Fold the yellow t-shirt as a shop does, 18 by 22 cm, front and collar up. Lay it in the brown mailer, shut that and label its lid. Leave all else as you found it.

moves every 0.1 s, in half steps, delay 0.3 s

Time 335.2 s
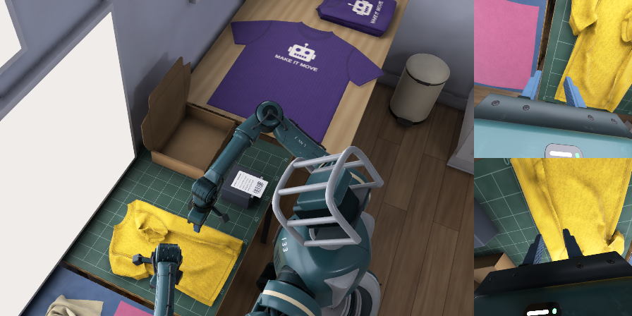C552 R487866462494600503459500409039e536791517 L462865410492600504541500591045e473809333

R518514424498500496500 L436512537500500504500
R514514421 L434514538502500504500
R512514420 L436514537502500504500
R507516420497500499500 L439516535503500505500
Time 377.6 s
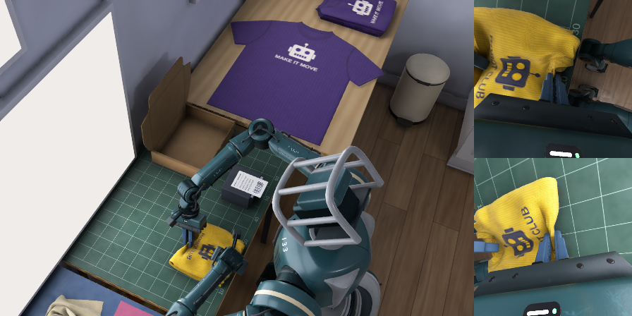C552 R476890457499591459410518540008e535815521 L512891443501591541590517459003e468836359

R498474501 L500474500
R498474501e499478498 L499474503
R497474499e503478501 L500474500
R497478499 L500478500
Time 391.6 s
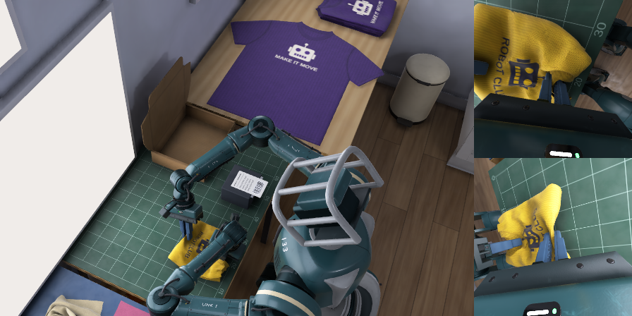C552 R476878457509589456412528539007e534811519 L505886447484597516589521460007e466827380

R499492503 L504472498510502502500
R498494501503498501500 L502476499507502501500
R498496501 L500482500505500502500
L500492500503500501500
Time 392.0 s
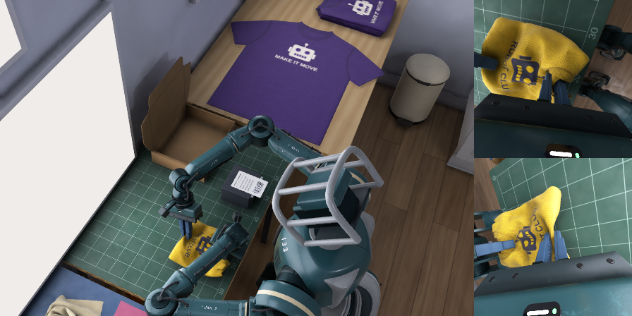C552 R476876457509590457413528540007e533810519 L506880446483596523588525460007e466825377

hold
hold
hold
hold
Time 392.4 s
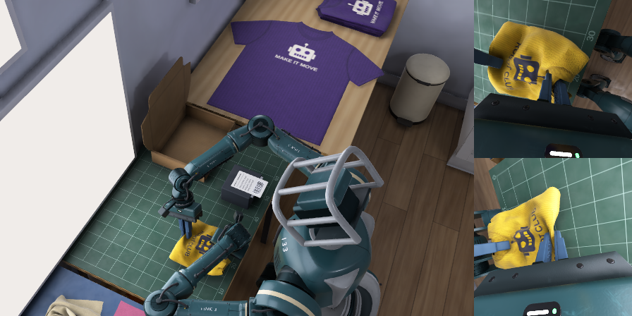C552 R476876457509590458412527539007e533809519 L506877446482595527588527460007e465824375

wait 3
R500492500 L500492500
R501484502500502500500 L500484500e498484501
R501476502 L500476500
R501472502 L502472499500502500500
R500470504499504498500 L499470498500506500500
R500470509499510498500 L497470499498510501500
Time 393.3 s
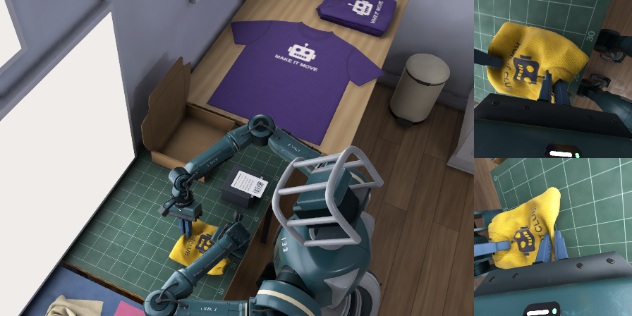C552 R476874458509590458412527540007e533808519 L506876446482595527588527460007e465822375

R502472517500518500500 L493470504496516502500
R503474528500524500500 L489472505496522502500
R502474535500528500500 L486474507495524503500
R504474536502528499500 L483474506496526504500
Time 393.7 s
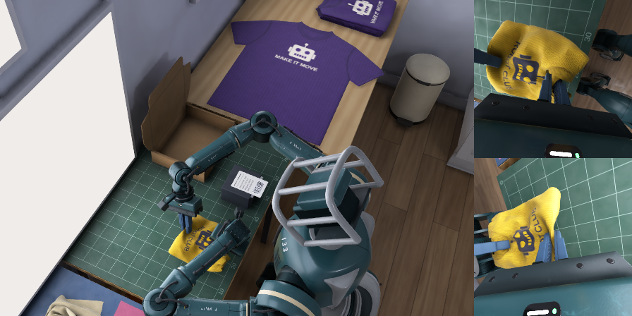C552 R476868459508590458414528543008e535805520 L506870446483595527586528457007e465818374

R504474536502528499500 L484474508496528504500
R506474535500530500500e534472523 L482474509496528504500
R507476532500530500500 L482476509496526504500
R506476530500528500500 L481476507496526504500
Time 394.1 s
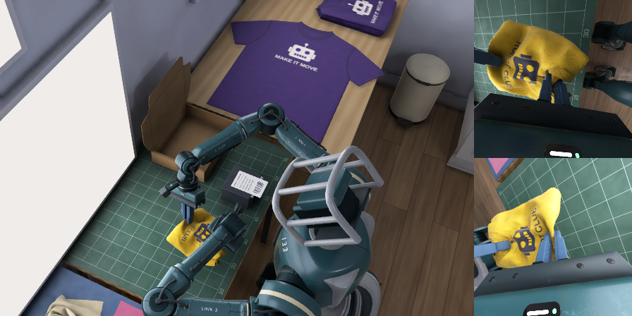C552 R476863465500590457424528558007e541801526 L503864447486595526577527442007e465814373

R506478530502528499500 L482478509496528504500
R506480530502528499500 L482480509496528506500
R508480530500530500500 L480480510496528506500
R509482527500530500500 L479480511496528506500
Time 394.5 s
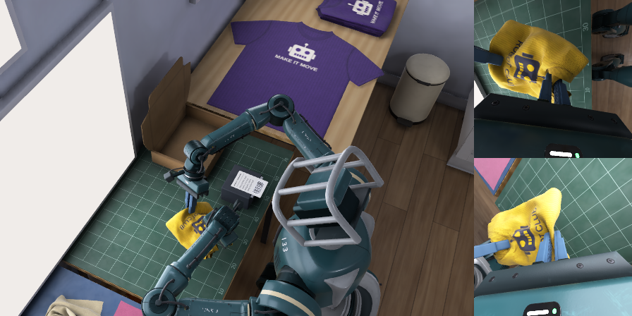C552 R478857472491590458438528573007e548796530 L499859449488596526562528427007e465811371

R509484527499528498500 L481484512496526506500
R509486527499528498500 L479486513498526505500
R511488526502530499500 L480488514498528505500
R511488526502530499500 L479488515496528506500
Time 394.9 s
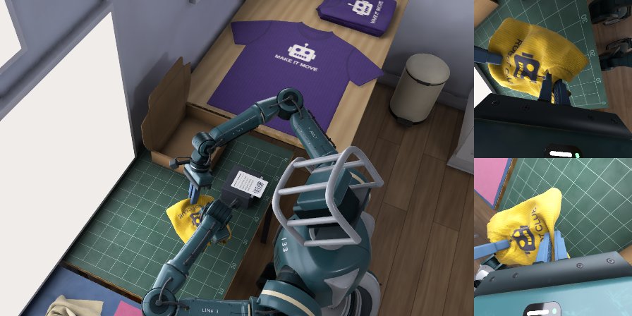C552 R479853478483591462455527585007e555792534 L495855451490596526545528415007e465809371

R510490524500530500500 L479490515497528508500
R510494524500528500500 L478494518499528507500
R511496521500528500500e526480503 L479496517501528506500
R511496521502528499500 L479496517499528507500e501496506
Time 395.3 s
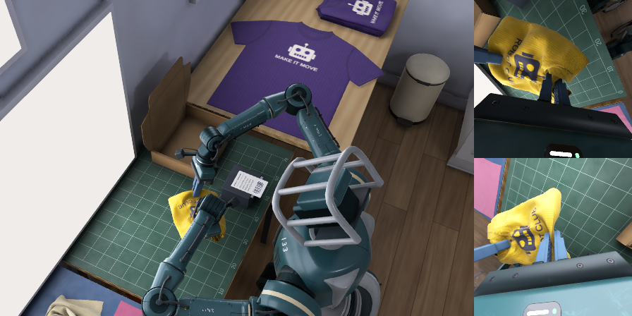C552 R481850483476591466474528593007e561789536 L491852454491596526526527407006e465808372

R511496521502530499500 L478498518499526507500e501494506
R511498521499530498500 L479500520501526506500
R512500519499530498500 L477500521501528506500
R511500517500528500500 L478498522501528506500
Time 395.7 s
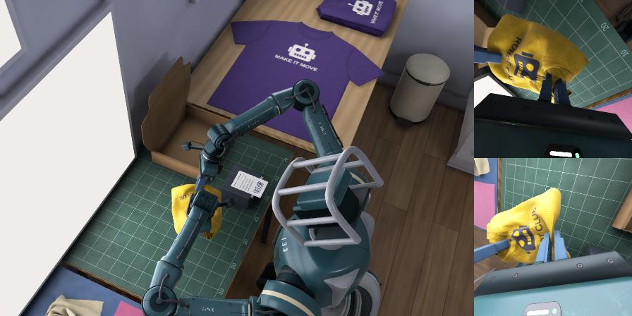C552 R484850488469591472494528596007e566785537 L486851458492596527505528404006e465808373

R511500517500526500500 L479500521501526506500
R510500515500526500500 L481500521501524506500
R508500512502524499500 L482500518501522506500
R507500510502520499500e507496501 L486500516502518504500
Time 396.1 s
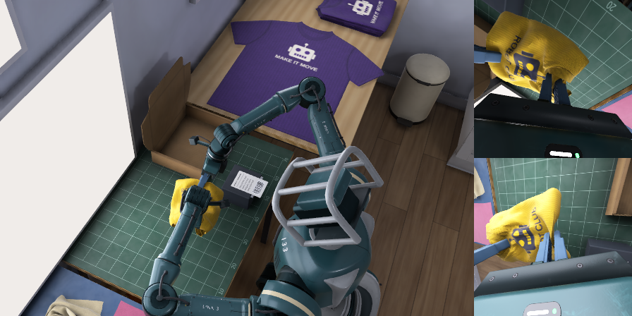C552 R486849492465591479515528595007e571782537 L482851462493595529485528405006e465808374

R506500508499516498500e507506505 L487500515502516504500
R506500508499514498500e505508506 L491500513502514504500
R503500505500512500500e504504503 L491500509502510504500
R502500504500508500500 L494500505501508502500
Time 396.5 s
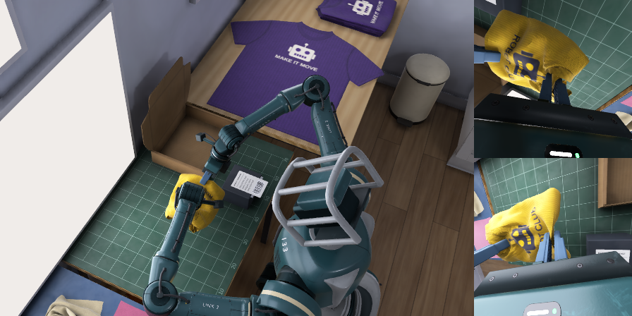C552 R488849495462591486531527591007e573780537 L478851466495595531469528409006e465809376

R501500502500504500500 L497500504
hold
L500500500
hold
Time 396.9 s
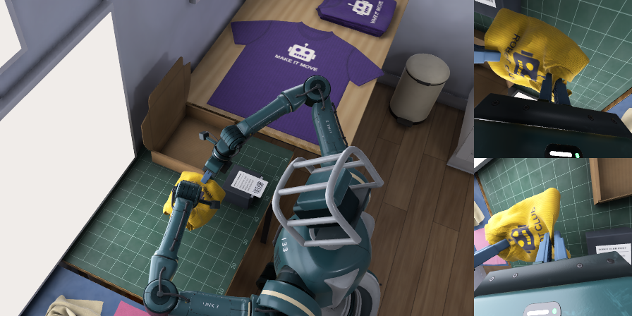C552 R488850496461591488539528588007e574782538 L476851468495595532461528412006e465809377

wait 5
B500499500
B500496500
B500492500
B501487500
B502482500
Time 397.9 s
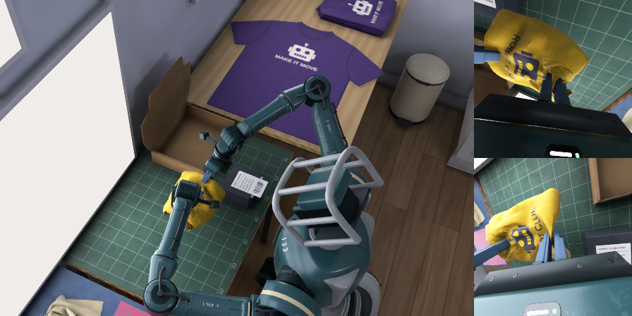C552 R488849497461591489539528588007e574781538 L476851469496595532460528413006e465809378

R501500502 B502478500
B502475500
B502472500
B503469500
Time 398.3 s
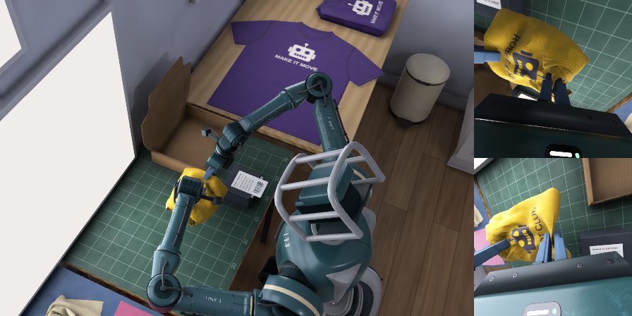C552 R490849501461591489539528588007e576781543 L478851473496595532460528413006e467809382

B503466500
B503463501
B503462501
B503462500
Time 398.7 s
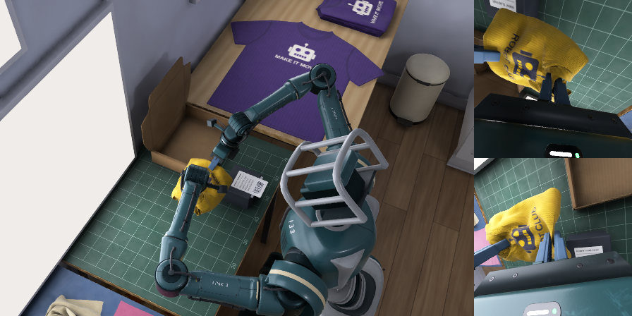C552 R495849512461591489539528588007e581781553 L483851484496595532460528413006e471809393

B504461500
B504461500
B503461500
B503463500
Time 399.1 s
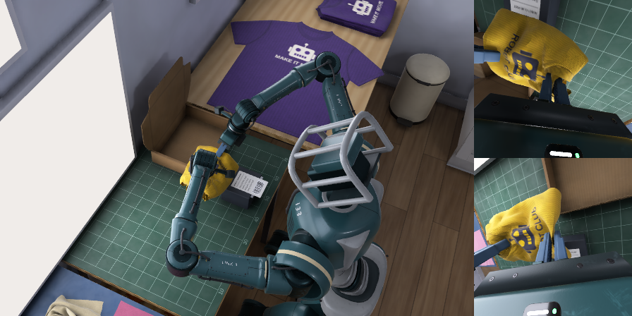C552 R501849526461591489539528588007e586781568 L488851498496595532461528412006e478809407

B503465500
B503467500
B502470500
B502473501
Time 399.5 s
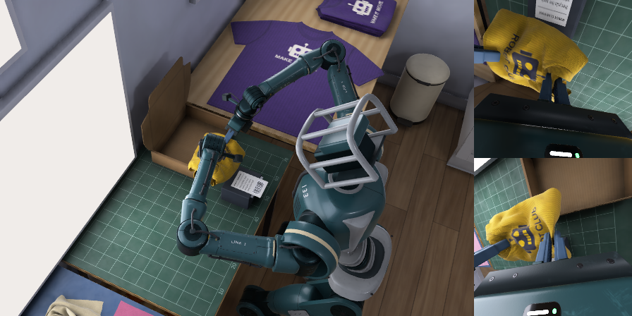C552 R507849542461591488539528588007e592782583 L495851514495595532461528412006e484809423

B502476501
B502480500
B502484500
B501488500
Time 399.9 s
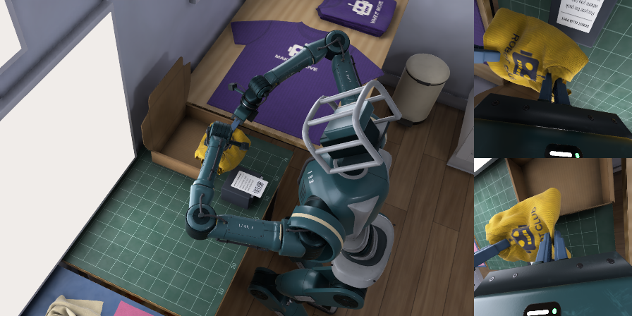C552 R512849554461591488539528588007e597782595 L499851526495595532461528412006e488809435

B500493500
hold
hold
hold
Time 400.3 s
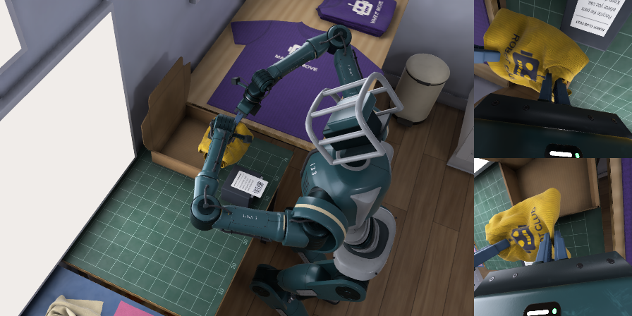C552 R514849561461591488539528588007e600782602 L502851532495595532461528412006e491809441

hold
hold
hold
hold
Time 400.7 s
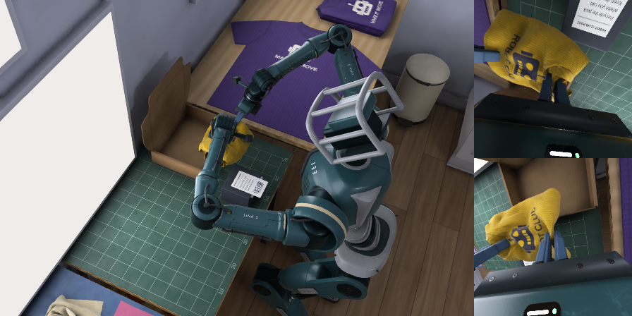C552 R514849561461591488539528588007e600782602 L502851533495595532461528412006e491809442

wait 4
R497500504 L496500504
R493500508 L490500507
R487500513 L487500511
R481500516 L483500515
R477500521 L477500521
R474502524 L471502523
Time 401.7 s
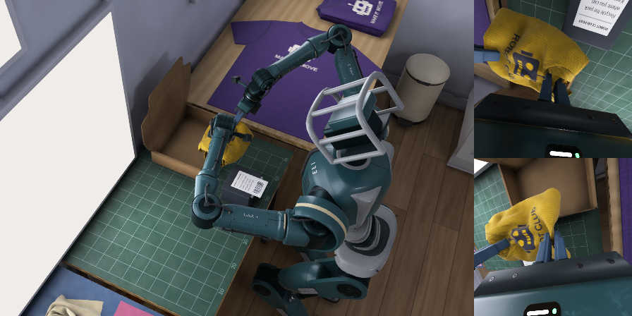C552 R514849562461591488539528588007e600782603 L501851534495595532461528412006e491810442

R471502528 L470502526
R470504529502502499500 L467502528
R466506530 L466504530
R466508530 L465508529
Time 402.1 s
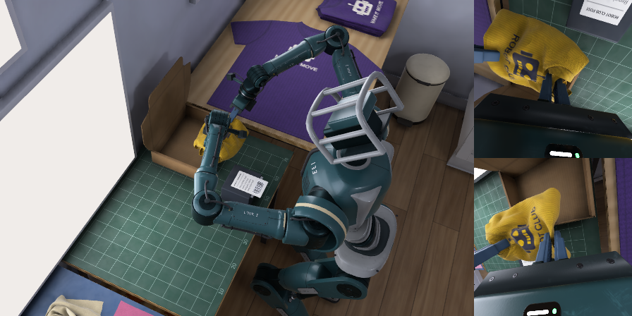C552 R509849566461591488539528588007e597783603 L497851538496595532461528412006e492810446

R466510530 L465510529
R467510528 L465510529
R467512528 L464512527
R467516528 L465514524
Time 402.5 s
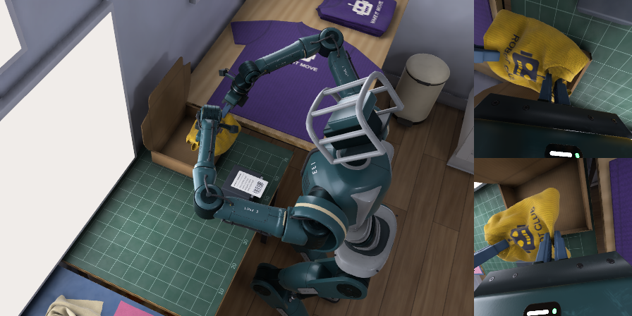C552 R502851572462592489540527587007e593786602 L490852544496595532461528412006e493811452

R466518526501500502500 L465518524499500503500
R468522525 L467520523
R470526521 L470524521
R472528521e473516491 L471530519
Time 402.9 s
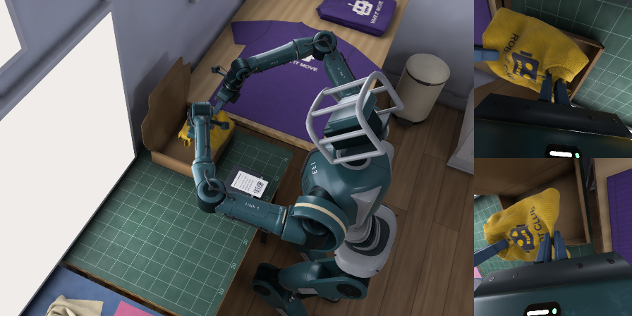C552 R495853578462592489540527587007e588789601 L483855550496595532461528412006e495812458

R475532517e473516491 L474534515
R479538515 L478538513
R484540512 L481540512
R487542511 L485542510
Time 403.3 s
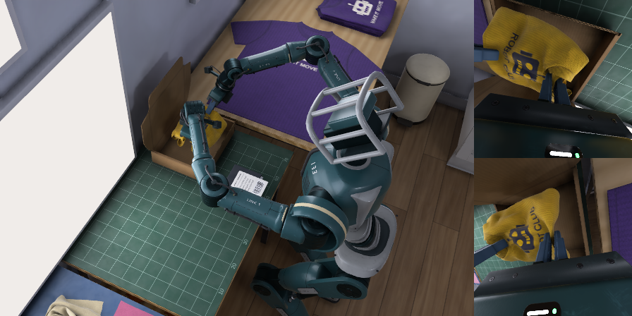C552 R488858582461591489540528588007e583793600 L476860554495595532460527412006e497815464

R492542506 L491542504
R497544504 L495546503e504516507
R498542501 L496542502
R498540501 L498538501
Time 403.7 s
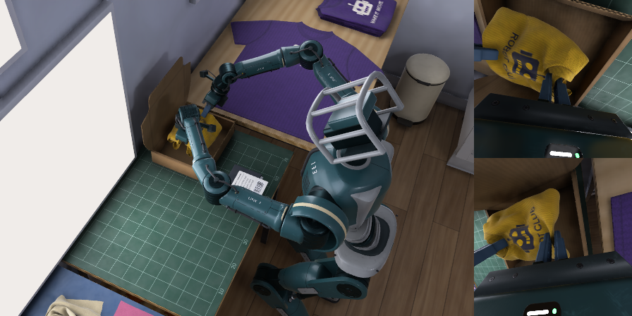C552 R484867585461591489540528587007e578798599 L472868557495595532460527412006e500819469

R498532501 L500532500
R500526500 L500526500
R501518502 L500520500
R501514502 L500516500
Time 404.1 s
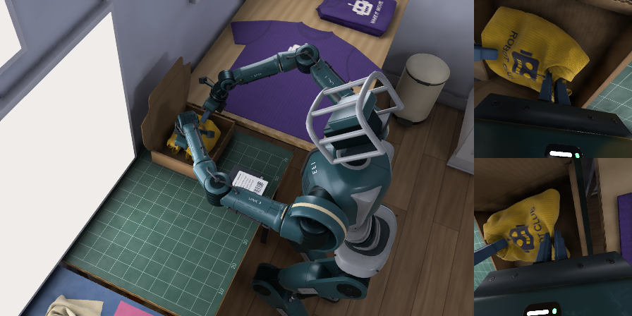C552 R484876585461591489540528587007e577803599 L471877557495595532461527412006e501823470

R500508500
hold
hold
L499500498
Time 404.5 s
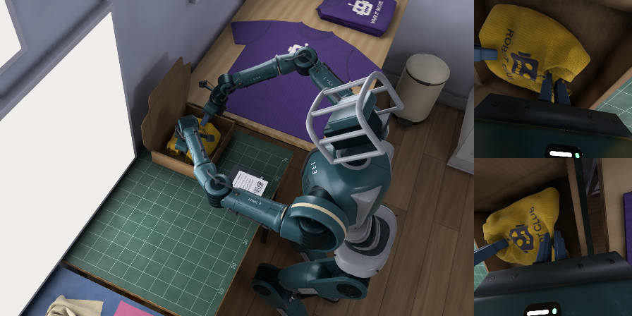C552 R484880586461591489540528587007e576805598 L471882558495595532460528412006e501825470

hold
R500504500502500499500 L499504498
R501508502 L499508498
R503514501504500498500 L501514497
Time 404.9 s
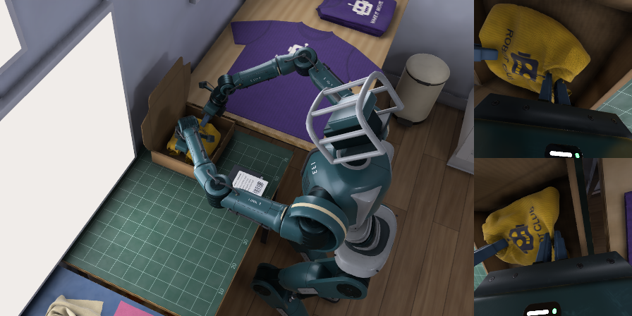C552 R484881585461591489540528587007e576805598 L471882558495595532461527412006e501825470

R502516499504500498500 L500518496
R501518497504500498500 L500518496
R503518501505500497500 L500518496
R503518501505500497500 L500518496
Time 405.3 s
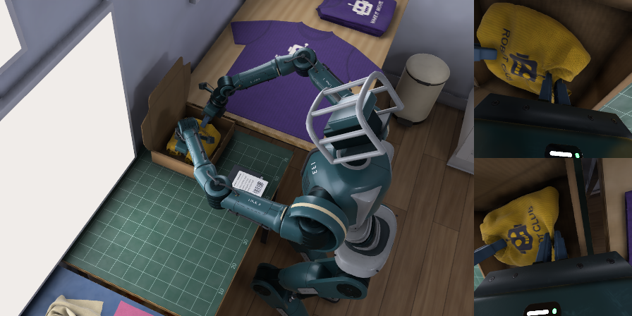C552 R484883586462592491540526588007e575805598 L471884557495595532461528412006e501826470

R502518499504500498500 L500518496
R503516501504500498500 L500514496
R503512501504500498500 L500512496
hold
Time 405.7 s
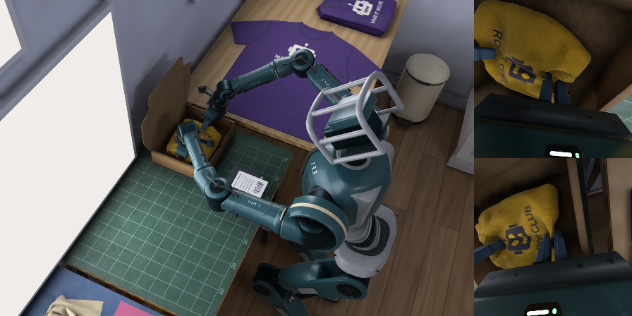C552 R484886585463593493540523589007e574806597 L471888556495595532461528412006e501828469

hold
hold
hold
hold
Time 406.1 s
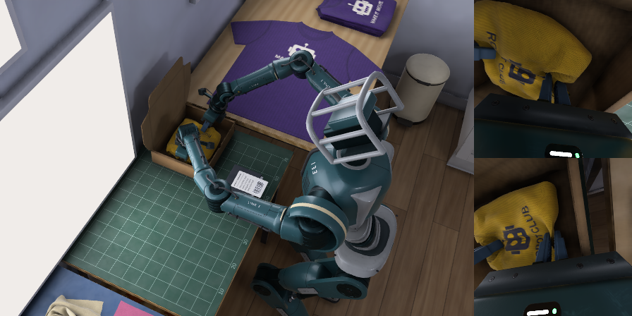C552 R484888585464593495540521589008e573807596 L471889556495594532461528412007e501829468

R499500503 L497502499
R497500504 L496502500
R493500504 L492500502
R491498504 L490498503
R489496505 L488498504
R489496505 L490496503
R491498504 L490496503
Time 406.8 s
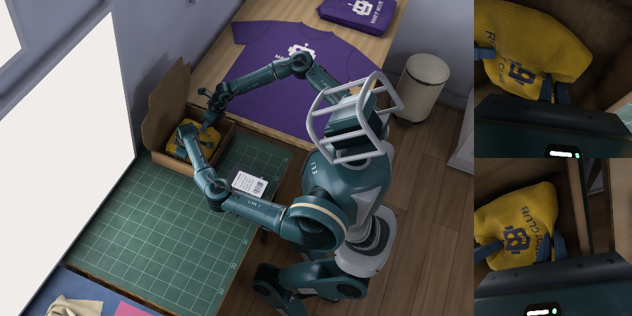C552 R484888586464593495540521589008e572807596 L470889556495595532461528412007e501829469

hold
hold
hold
hold
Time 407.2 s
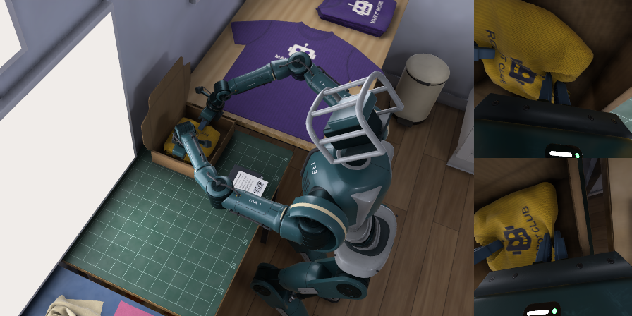C552 R482887586464593495540521589007e571808595 L468889557495595532461528412006e503829471

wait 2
L499500498
L498500496498500501500
L497500495
L496500493496500502500
L495500489495500503500
L495500489493500504500
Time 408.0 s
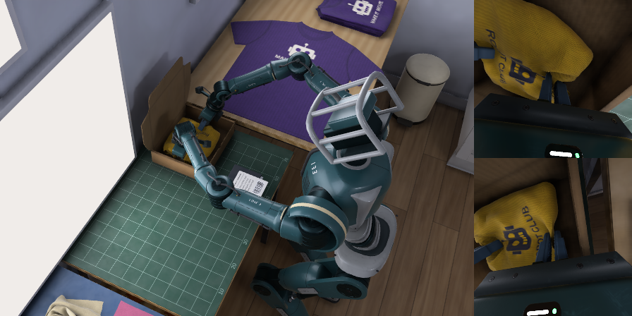C552 R482887586464593495540521589007e571808595 L468889557495595532460527412006e503829471

L495502489493500504500
R501500502 L495502489494500501500
L494502487494500501500
L494500487495500503500
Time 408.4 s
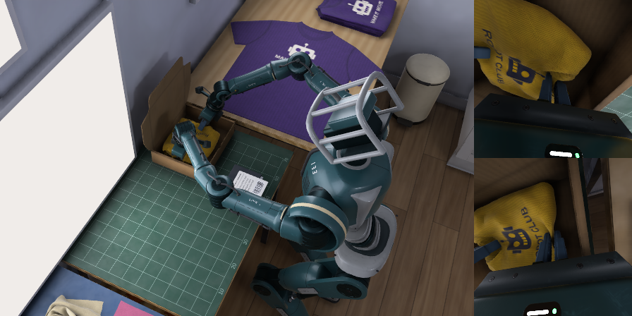C552 R481887586463593494540521589007e571808595 L467889555493596529460524412007e502828471

L494500487495500503500
hold
hold
hold
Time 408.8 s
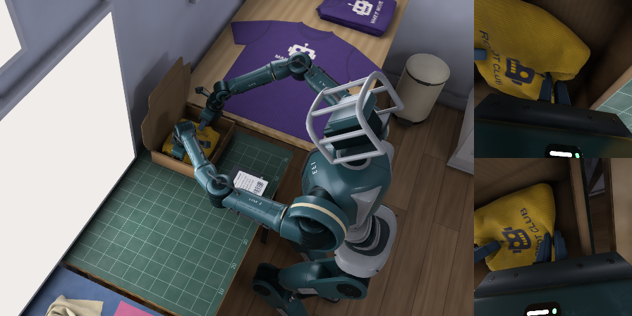C552 R481887586463593494540521589008e571808595 L467889554493596526459521411007e502828472

L496502497
L499502503
L500502504
L500500504496498502508
hold
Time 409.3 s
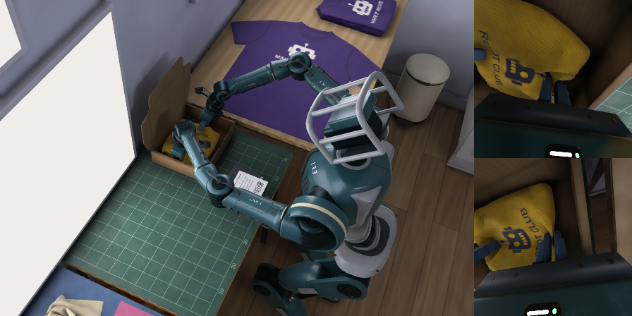C552 R481887586463593494540522589008e571808595 L467889554493596525459520411007e503828472

L500500500495500503500
L500500500495500503497
L500500500495500503500
L499500498496500502500
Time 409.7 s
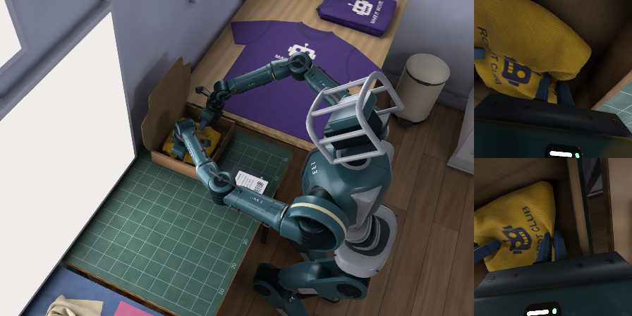C552 R482887587464593495540521589007e571808595 L467889555492597524460519410015e504827474

L498500496496500502500
L497500495495500503500
L498500492495500503500
L496500488495500503503
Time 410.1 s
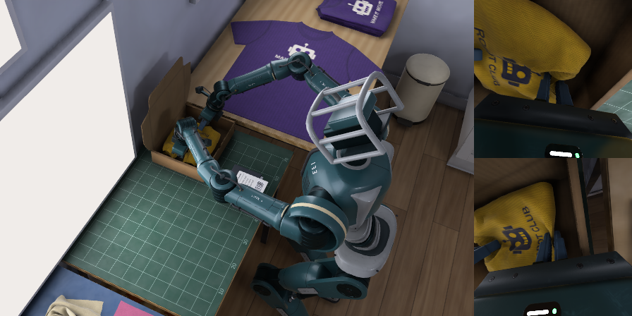C552 R482887587464593495540521589007e571808595 L467889555490597521459515410012e505827476

L494502487493500504500
L494502487493500504497
L495500489493500504500
L494500487493500504500
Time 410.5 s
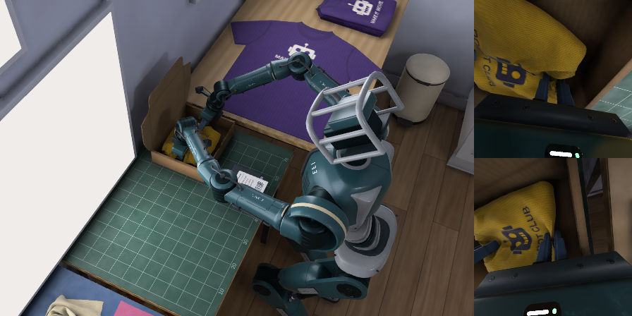C552 R482887587464593495540521589007e571808595 L466889553488598517459511409015e505826476

L496500488492500502500
L496502487492500502500
L494502487493500504500
L495500489493500504500
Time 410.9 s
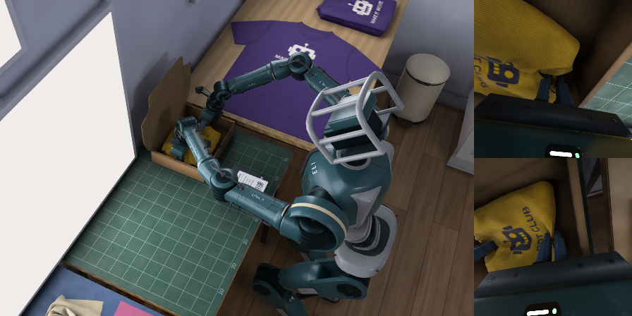C552 R482887587464593495540521589007e571808595 L465889550486598512459505409013e505826476

L496500491495500503500
hold
hold
hold
